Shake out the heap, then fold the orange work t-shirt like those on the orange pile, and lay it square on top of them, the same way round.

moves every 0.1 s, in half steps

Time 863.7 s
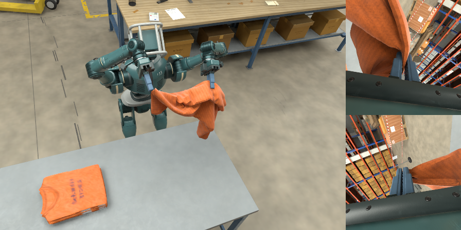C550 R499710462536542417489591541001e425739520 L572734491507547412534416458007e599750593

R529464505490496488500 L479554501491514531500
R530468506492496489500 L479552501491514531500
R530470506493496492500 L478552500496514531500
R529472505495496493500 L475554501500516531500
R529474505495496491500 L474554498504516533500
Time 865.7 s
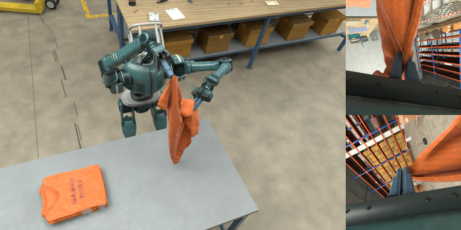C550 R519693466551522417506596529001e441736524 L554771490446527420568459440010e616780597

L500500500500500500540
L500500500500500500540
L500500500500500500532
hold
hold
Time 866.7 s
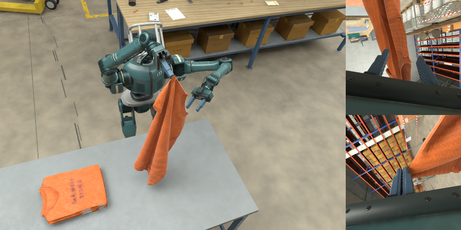C550 R519693466551522417505596529001e441736524 L554771490446527420568459440060e616780597

hold
hold
L500502500
hold
hold
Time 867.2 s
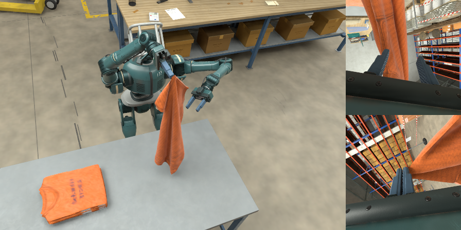C550 R519693466551522417505596529001e441736524 L554771490446527420568459440060e616780597

hold
L512512508505508509500
L524524514509516518500
L531532518512520521500
R503500499498500499500 L531530519512520521500
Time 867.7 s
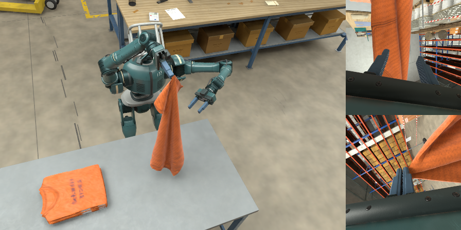C550 R519693466551522417505596529001e441736524 L558775492436525427566469431060e618787598

L528528520511520523500
L531528519511520523500
L531528519512520521500
L531528519512520521500
L531528519512520521500
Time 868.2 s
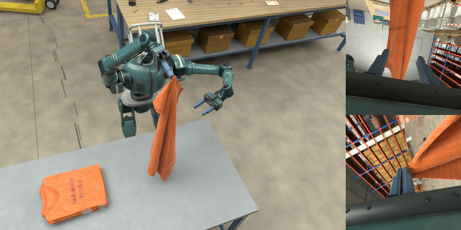C550 R520693466551521417506596528001e440736524 L566783498420517443556490418060e619795600

L530526517512518521500
L517514511506512514500
L505506504e499496497
R499498502
hold
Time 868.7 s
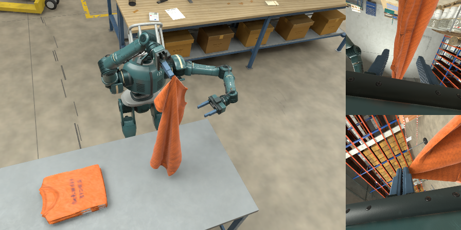C550 R519693466551521417506596528001e440736524 L569786500414511451549499413060e619797600

hold
hold
hold
hold
hold
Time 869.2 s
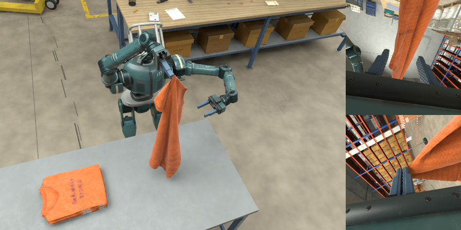C550 R520693466551521417506596528001e441736524 L569786500414511451549499413060e619797600

hold
hold
hold
hold
hold
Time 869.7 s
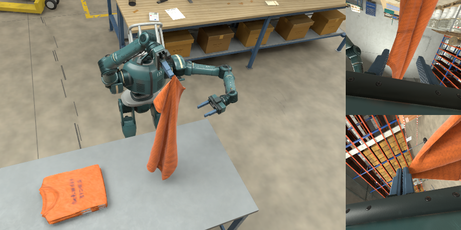C550 R520693466551521417506596528001e441736524 L569786500414511451549499413060e619797600

hold
hold
hold
hold
hold
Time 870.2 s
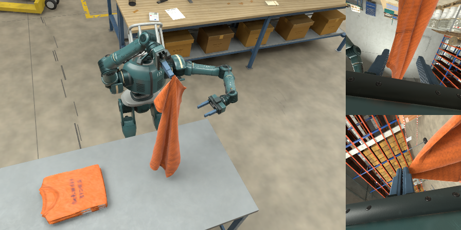C550 R520693466551521417506596528001e441736524 L569786500414511451549499413060e619797600

hold
hold
hold
hold
hold
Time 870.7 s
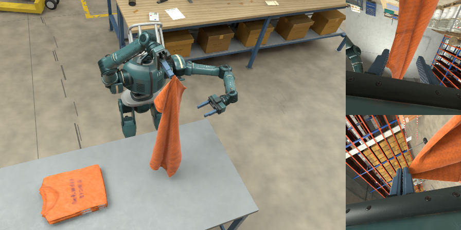C550 R520693466551521417506596528001e440736524 L569786500414511451549499413060e619797600

hold
hold
hold
hold
hold
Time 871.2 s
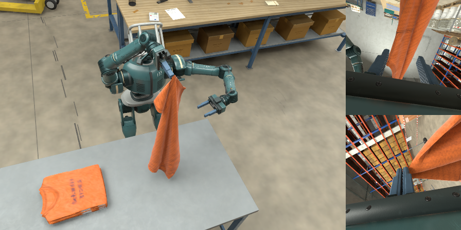C550 R520693466551521417506596528001e440736524 L569786500414511451549499413060e619797600

hold
hold
hold
hold
hold
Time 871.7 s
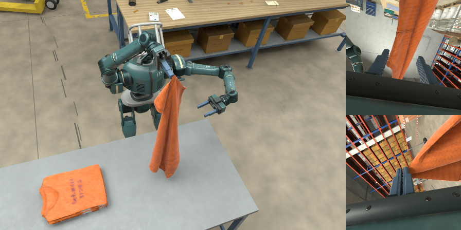C550 R520693466551521417506596528001e440736524 L569786500414511451549499413060e619797600

hold
hold
hold
hold
hold
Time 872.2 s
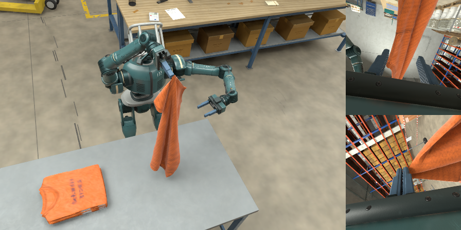C550 R520693466551521417506596528001e441736524 L569786500414511451549499413060e619797600

hold
hold
hold
hold
hold
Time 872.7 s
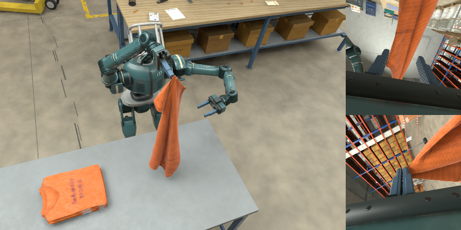C550 R520693466551521417506596528001e441736524 L569786500414511451549499413060e619797600

hold
hold
hold
hold
hold
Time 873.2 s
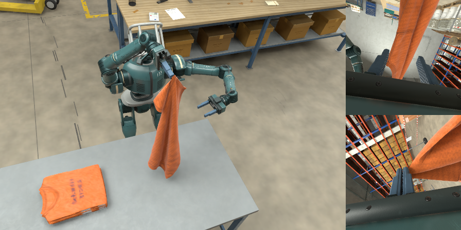C550 R520693466551521417506596528001e440736524 L569786500414511451549499413060e619797600

hold
hold
hold
hold
hold
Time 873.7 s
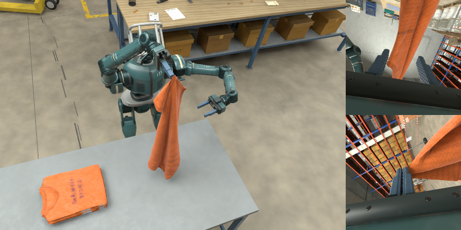C550 R520693466551521417506596528001e440736524 L569786500414511451549499413060e619797600

hold
hold
hold
hold
hold
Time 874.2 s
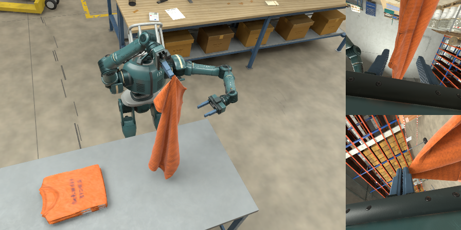C550 R520693466551521417506596528001e440736524 L569786500414511451549499413060e619797600

hold
hold
hold
hold
hold
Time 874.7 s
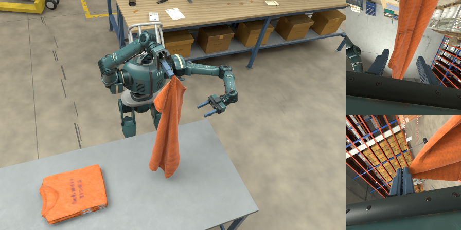C550 R520693466551521417506596528001e440736524 L569786500414511451549499413060e619797600

hold
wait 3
L478506496500488500495
L455512492503474499500
L442514492503468499500
L444514493500468500500
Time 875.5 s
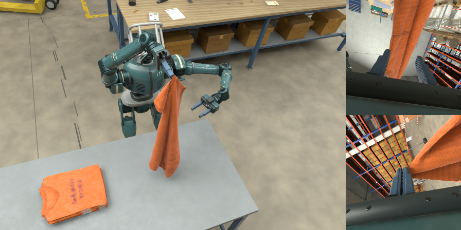C550 R520693466551521417506596528001e441736524 L562788498422513439561500421055e619797604

L444516491500470500500
L449514491500472500500
L459508493500478500500
L472506498500484500500
L481506498500488500500
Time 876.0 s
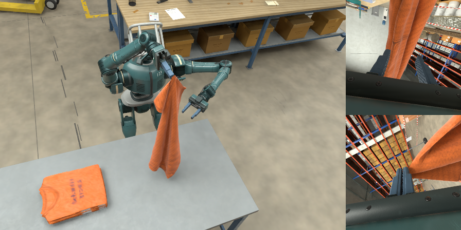C550 R519693466551521417506596528001e441736524 L550792496438512422578500438055e619791605

L481506498500490500500
L477504498500492500500
L473504500500492500500
L474506498502486501500e458376486
L478508496502480501500e447376481
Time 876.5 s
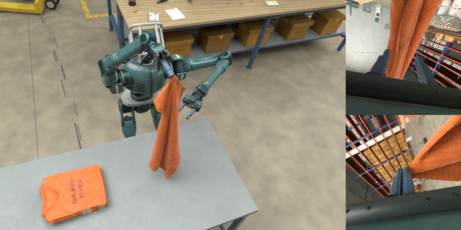C550 R520693466551521417506596528001e440736524 L543793496446512417584501445055e614771603

L481512493501478498500e451406474
L487510496501486498500e468448478
Le487480489
L500502500
hold
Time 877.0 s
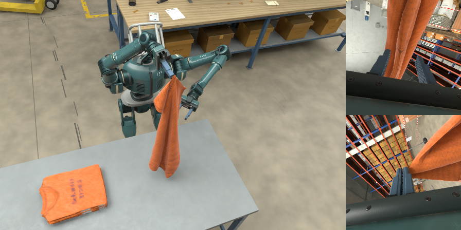C550 R520693466551521417506596528001e440735524 L540794495453512413588500452055e607758599

hold
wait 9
L488500483e493496477
L476500466e487494454
L469500458e485496444
L468500460e486500446
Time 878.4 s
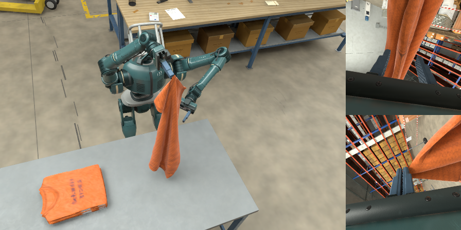C550 R520693466551521417506596528001e440736524 L537794490452512413588500452055e605758591

L468500460498500499500e485502448
L471500464e485504453
L482500478e492504471
Le498502490
hold
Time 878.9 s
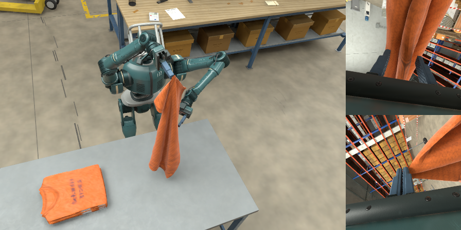C550 R519693466551521417506596528001e441736524 L530794482452512413588500452055e602758582

hold
hold
hold
hold
hold
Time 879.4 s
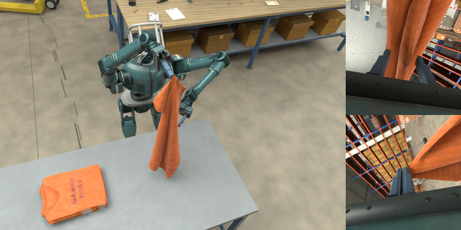C550 R520693466551521417506596528001e441736524 L531794482452512413588500452055e602758582

hold
hold
L500500500500500500460
L500500500500500500460
L500500500500500500460
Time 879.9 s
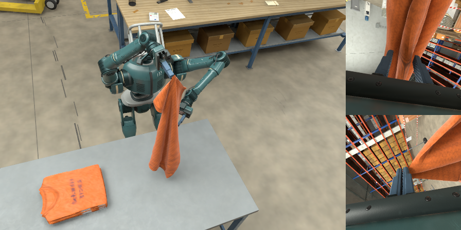C550 R520693466551521417506596528001e441736524 L531794482452512413588500452043e602758582

L500500500500500500460
L500500500500500500466
hold
hold
hold
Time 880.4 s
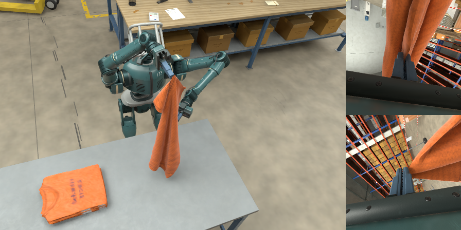C550 R520693466551521417506596528001e441736524 L531794482452512413588500452003e602758582

hold
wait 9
R496500500502500501500 L517488502506502487500
R492502498501502503500 L534478503510504474500
R489502499501502503500 L542468505513504469500
R489502499501502503500 L542470505513504469500
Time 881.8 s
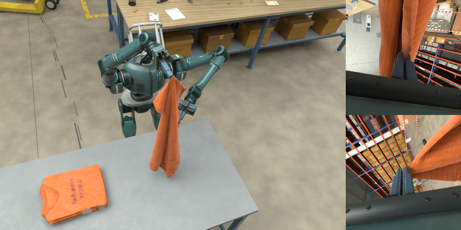C550 R519694466550522416505596529001e440736524 L535791483453522415586492450003e599751589

R487504496503502504500 L542468505512504470500
R487506496502502505500 L539466506514504471500
R486506497500502504500 L539464506515504469500
R485506499501502503500 L539462508513504469500
R481508498503502504500 L538460509510504469500e483482521
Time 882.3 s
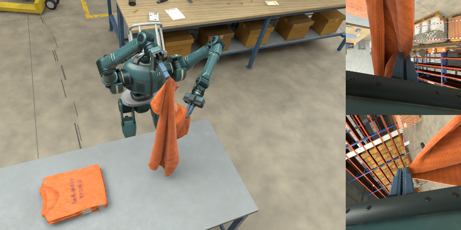C550 R515695465548525416502595530001e438736524 L547781485460546421579474444003e592741598

R484510497502502505500 L539458510510504469500e493492514
R484510497504504506500 L542454509505500471500e497496514
R480512495504504506500 L541448507499498470500e498496517
R478514496504502506500 L540446509496496471500e502500514
R474516494505502507500 L539444508496496471500e504504511
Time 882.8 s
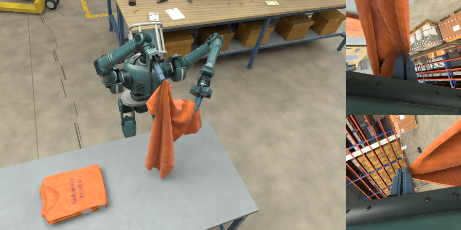C550 R510698464544530416498594533001e435736523 L558768487474558422570456444003e591740602

R474518494506502505500 L539446508497496474500e506506505
R476520495505502504500 L537446507497496474500e508506502
R474522494504502506500 L534444508497496474500e508506497
R474522494505502507500 L534440508497496474500e505506494
R473524496505502507500e478502500 L534440508495496473500e504504491
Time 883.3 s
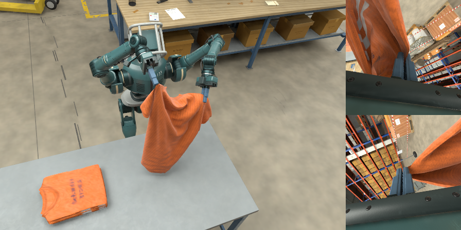C550 R503704462541537416493593537001e430737521 L567754490491560420559439448003e593742602

R473526496505504507500 L532440507496496471500e502504487
R471524495505504507500 L528438507496496471500e499500484
R470526494505502507500 L526438506497496470500e496498480
R470528492505502507500 L526440506498496468500e495498478
R472530493505504507500 L524440505498496468500e493498477
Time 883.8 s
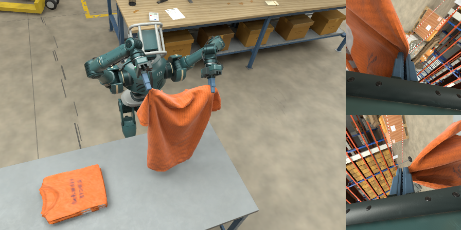C550 R496710461537542417489591541001e423739520 L575739492508558419544425451003e593742598

R473532496507504508500 L522438504496496467500e490496475
R470534497507504508500 L522438504497498465500e487494476
R470534494505502507500 L520438505499498466500e480488481
R472534493505502507500 L516444503500496469500
R482522496 L510462503499498479500
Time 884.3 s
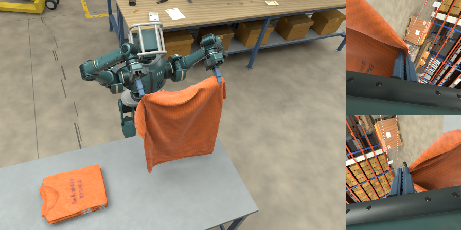C550 R488719459531549419484587546001e417742519 L581722493528551419520414453003e588740593

R494508499
L502498501498500499500
hold
hold
hold
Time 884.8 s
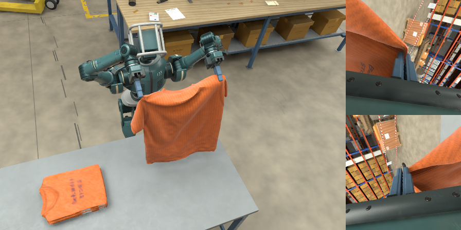C550 R487720459530550419483587547001e416742519 L581720493530550419517413453003e587739593

hold
hold
hold
hold
hold
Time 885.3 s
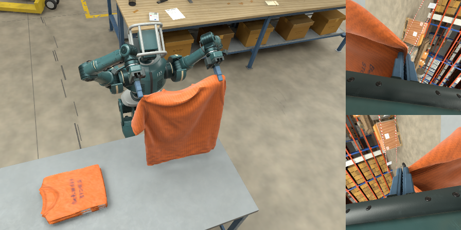C550 R487720459530550419483587547001e416742519 L581720493530550419517413453003e587739593

hold
hold
hold
hold
hold
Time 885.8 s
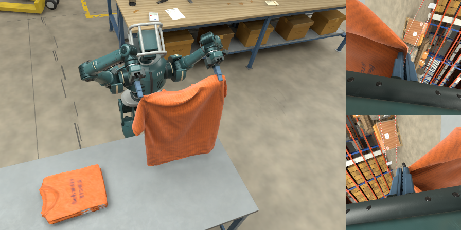C550 R487720459530550419483587547001e416742519 L581720493530550419517413453003e587739593

hold
hold
hold
hold
hold
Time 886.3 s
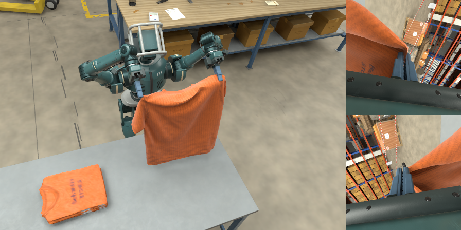C550 R487720459530550419483587547001e416742519 L581720493530550419517413453003e587739593

hold
hold
hold
hold
hold
